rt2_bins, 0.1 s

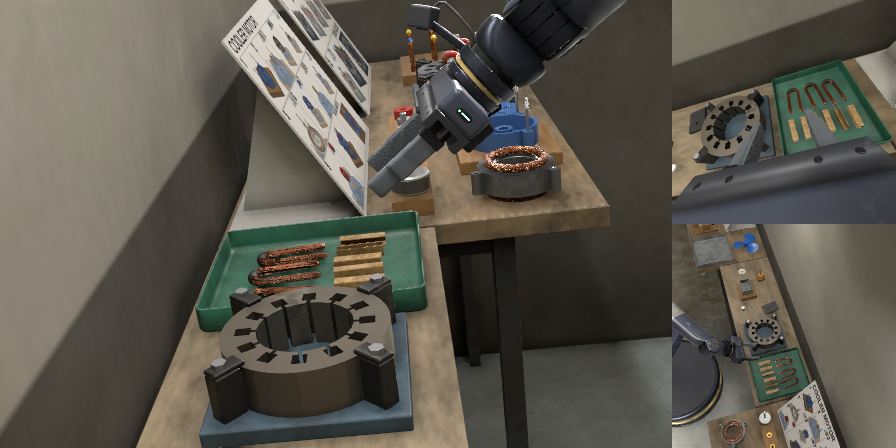R 608 -26 152, 67 41 -61, 53 -85 1, 60. Camera 134 687 446, 56 -74 -37, -82 -56 -14

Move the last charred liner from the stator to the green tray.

1 128 128 128 128 128 128 117
